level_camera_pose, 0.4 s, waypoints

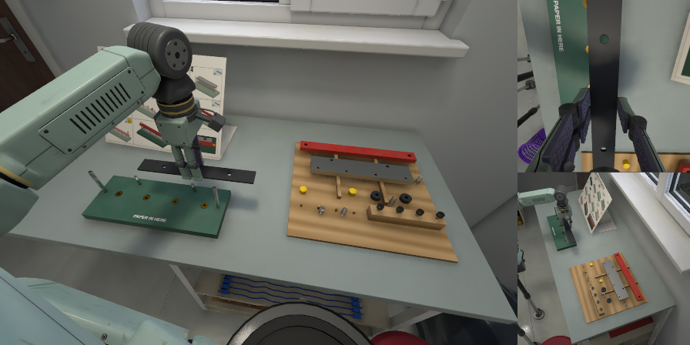R -147 367 366, 1 100 -1, 16 1 99, 35. Base. Camera 505, 0 73 69, 100 0 0
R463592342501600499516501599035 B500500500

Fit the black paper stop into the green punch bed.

R442598348500600500516500599024
